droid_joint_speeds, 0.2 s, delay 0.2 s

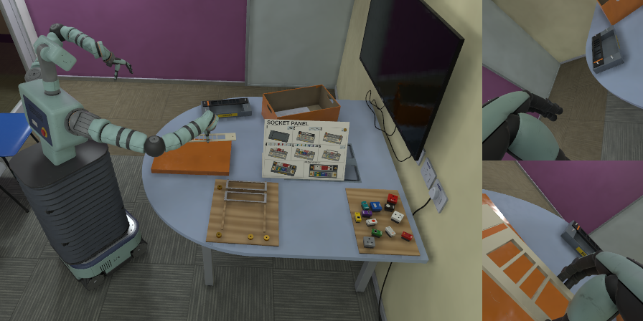R joints 48 76 -33 69 133 -79 -31, 555 -449 170, 0 -1 -100, 67 74 0, 50, tips 13 7 104, 20 70 105, 6 70 105. L joints 115 64 -79 125 107 -99 119, 460 105 332, 0 0 -100, -100 0 0, 81, tips 13 10 103, 18 -89 104, 3 -89 105. Torso joints 219. Base. Camera -434 -1600 1419, 54 50 -68, 69 -72 2

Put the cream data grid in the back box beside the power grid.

[0.07, -0.04, -0.05, -0.01, -0.06, -0.01, 0.06, 0.56, 0.000, 0.000, 0.000, 0.000, 0.000, 0.000, 0.000, 0.000, 0.000, -0.08, 0.06, 0.02, -0.02, -0.05, 0.06, -0.10, 0.00, 0.000, 0.000, 0.000, 0.000, 0.000, 0.000, 0.000, 0.000, 0.000, 0.000, 0.034, 0.013, 0.02]
